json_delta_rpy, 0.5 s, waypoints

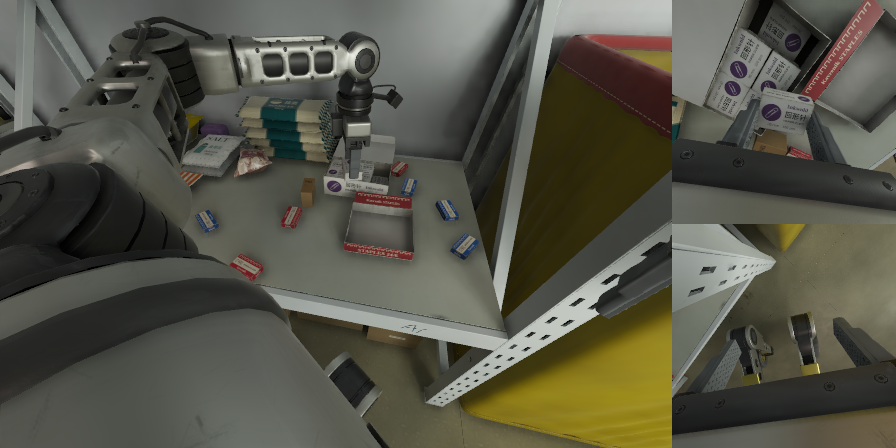R 330 -87 728, 0 0 -100, 0 -100 0, 110. L 459 392 606, 0 0 -100, -60 -80 0, 55. Base. Head 47 46. Camera 95 59 921, 48 51 -72, 73 -69 0

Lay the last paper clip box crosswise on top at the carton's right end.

{"left": {"position": {"x": 66.1, "y": -28.2, "z": 2.3}, "rotation": {"roll": 0.4, "pitch": 0.0, "yaw": -19.7}, "grip": 0.47}}
